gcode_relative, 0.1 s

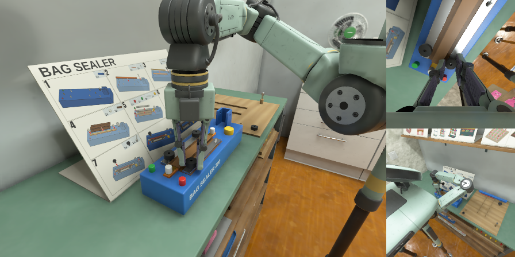R 497 174 91, -1 0 -100, -86 -50 1, 22. Base. Camera 323 460 323, 46 -77 -45, -86 -51 0

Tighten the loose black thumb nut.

G91 G1 X0.7 Y0.5 Z0.0 A0.1 B0.0 C-0.4 S32.5
